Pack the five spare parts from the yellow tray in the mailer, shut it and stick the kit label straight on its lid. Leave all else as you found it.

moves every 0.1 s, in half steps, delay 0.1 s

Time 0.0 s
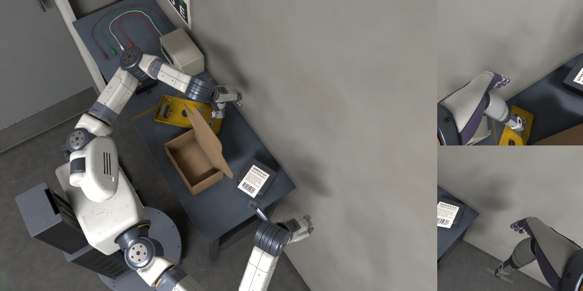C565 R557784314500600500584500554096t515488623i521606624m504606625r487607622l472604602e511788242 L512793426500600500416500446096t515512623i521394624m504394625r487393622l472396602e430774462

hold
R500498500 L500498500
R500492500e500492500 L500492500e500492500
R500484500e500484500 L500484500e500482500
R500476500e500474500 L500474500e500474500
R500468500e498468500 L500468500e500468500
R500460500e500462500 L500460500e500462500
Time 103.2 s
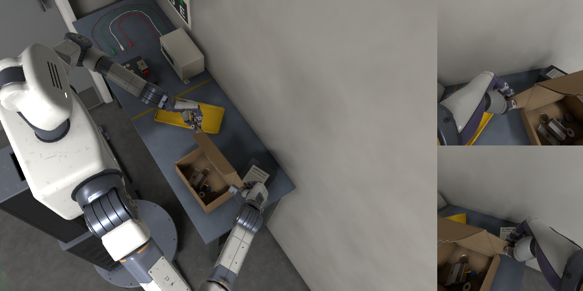C565 R528813357465582546581501559001t515536625i521552626m504552626r488552622l473553609e489754249 L484813419532582453419499442000t515463625i521448626m504448626r487449622l472448610e376763469

Rt501510497i500496498m500497498 Lt502485495i499509497m500504498r500503499
Rt502516494i500493496m500495497r500497498 Lt502481493i499510496m501504498r501503499
Rr501496498
Rt501517494i499492497m500495498l500499500 Li499512495m501505498
Rt501516494r501497499 Lm500505498r500503498
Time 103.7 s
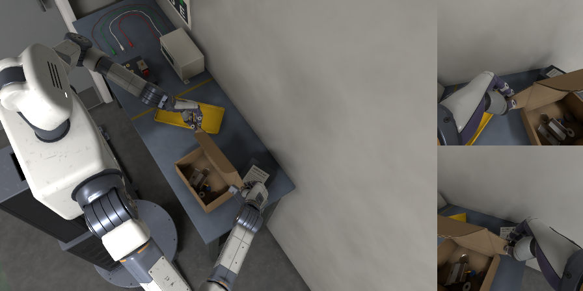C565 R528813357465582546581501559000t515538624i521552625m504551625r488550622l473550610e489754249 L484813419532582453419499442000t515462624i521449626m505449625r488450622l473451610e376763469

hold
hold
R493500495500512500500 L493500495500488500500e495510491
R487500490500524500500 L487500488500476500500e489526478
R477500488500532500500 L481500484500466500500e488540465
R472500489500536500500 L480500479500462500500e491548458
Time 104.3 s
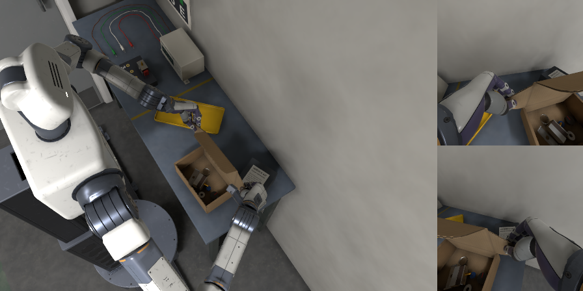C565 R527813357471582549586501550000t515538624i521551625m504551625r488550622l473549610e484756247 L482813418537582457425499434000t515462624i521449626m504449625r487450622l473451610e375768465

R471500491500540500500 L481500477500460500500
R473500493500542500500 L484500476500460500500
R473500498500540500500 L489500474500460500500
R470500499500540500500 L490500472500460500500
R469502502500540500500 L493500469500460500500
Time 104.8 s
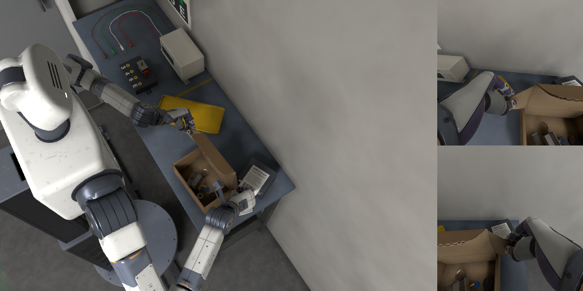C565 R520813354492582556599500514000t515538624i521552625m504551625r488550622l473549610e461772249 L478813413551582474456499410000t515462624i521449626m504449625r487450622l473451610e375781451

R470502505502540501500 L496500468500460500500e529546430
R470502510502540501500 L498502467500460500500e534542427
R469502511500540500500 L501502466500462500500
R470502516500540500500 L503502467500462500500
R471502518499538502500e421540582 L506502468502462501500m500503499
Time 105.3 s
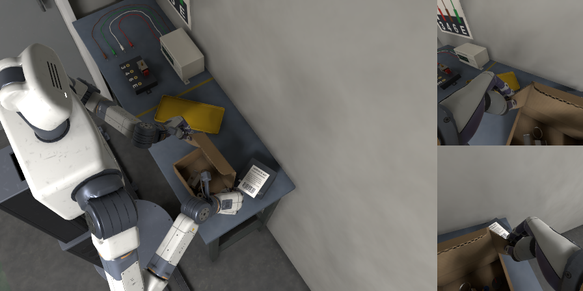C565 R514813355513582556597499478000t515539624i521553625m504550625r488548621l473549610e437787265 L477813407557582494490500401000t516462624i521448626m504450625r487452621l473451610e382791432

R472502521501538503500e433530581 L508502469502462501500
R472504521503534499500e450520564 L509504467501466498500
R470510516505520493500e466504521 L505510467505480493500
R467516508508506490500t499515495i499489496m501497499e468490487 L496516466508492490500
R466520504512500487500e462480476 L489520468510500487500
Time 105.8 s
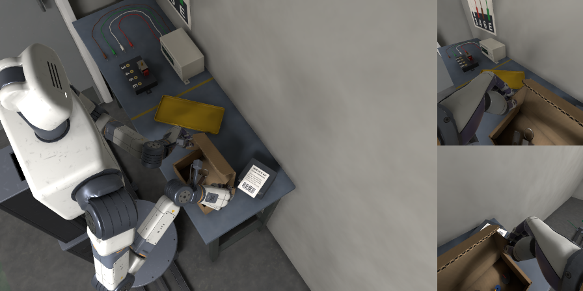C565 R509813357529580553589497455000t516539624i521554626m504549625r488547621l473549610e424790275 L478813401559580510514502401000t517462624i521447626m504451625r488453620l473451610e388795418

R468524500512498486500e454478479 L488524471510502485500t498482493m500501500
R471528497512498486500e452476480 L486528477511504483500e470504488
R474532494512496486500e456478482 L485530479511504483500e461506480
R477536493510496487500e475480477 L486534481510504487500e466504484
R480538492509496489500e493484474 L485536483508504490500
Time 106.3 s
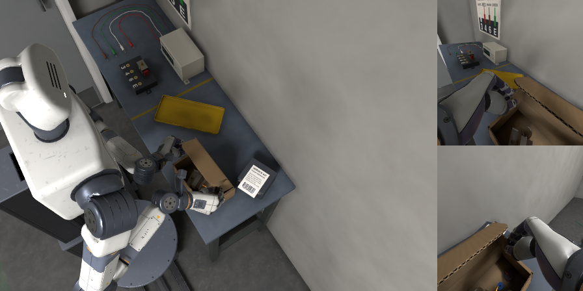C565 R502819355541568561588488454000t516539624i520555626m505550625r488547621l473549610e413784269 L473819396571568519516511402000t517462624i521445627m504451625r488453620l473451610e381796414

R484538491507496494500t497515494m500498499e498486478 L487536488505504493500
R488536493503496497500e494490489 L488536493504504495500t497483493m500500499
R492534493504498495500e488494497 L489534495504504495500
R493530495505498493500 L491530496504504495500
R496522500503498497500 L497520497503504497500
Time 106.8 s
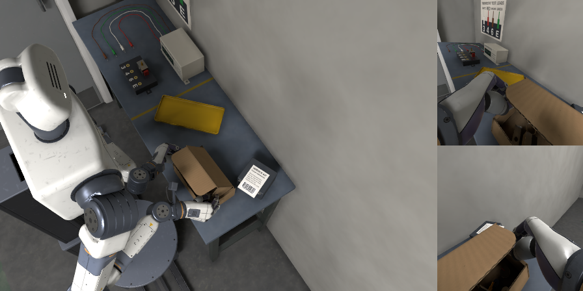C565 R500825352545562565587485454000t516538624i520554626m504550625r488547621l473549610e411781266 L469825394576562522516514402000t517462624i522446627m504450625r488453620l473451610e377796413

Lt497483494m500503499
hold
L502506501
hold
Lt498491497i499507497m500501499
Lt500499500i500499500m500499500
Lt500502500i500498500m500497500r500498500l500498500
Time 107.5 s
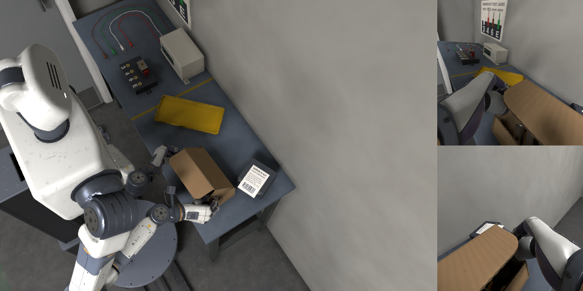C565 R499826351546560565587485453000t516538624i520554626m504550625r488547621l473549610e410781266 L469826394577560522516515403000t517463625i522445626m504451624r488453620l473451610e377796413

Lt500504500i500496500m500496500r500495500l500495500
Rt497515493 Lt499510499i500489499m500489500r500487501l500488500
Lt498521499i500480498m500477501r499479501l499478500
Lt499529500i499472499m500467501r500468501l501475502
Lt499531500i499470500m500466501r500464501l499469498
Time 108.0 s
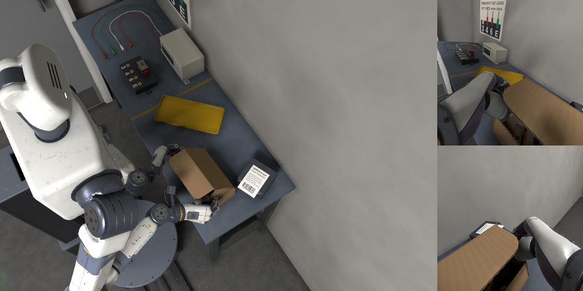C565 R500826351546560565587485453000t516538624i520554626m504549625r488547621l473549610e410781267 L469827394576561521515515402043t516483625i521424625m504427625r487429622l472428611e377796414

Lt500520500i500478500r501475500l500477496
Lm500488499r500486499l500486496
Li500497500l500492497
Rt496516494m500499499 Lt500501500
Lr500499500
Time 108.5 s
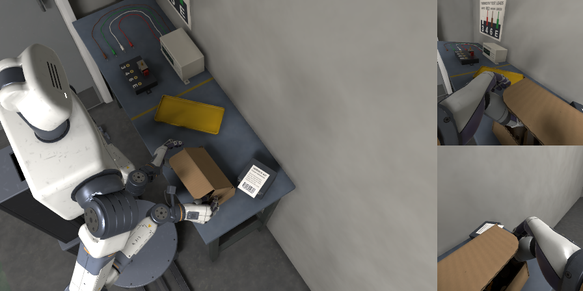C565 R500826351546560565587485453000t515538624i520554626m504550625r488547621l473549610e410781267 L469827394576561521515515402086t515504625i521402626m503403625r487403621l472402606e377796414

hold
L497498497
L489492491e484500487
L476486484e469500476
L463480479e460498475
Rt496516494m500500501 L455480493e450496486
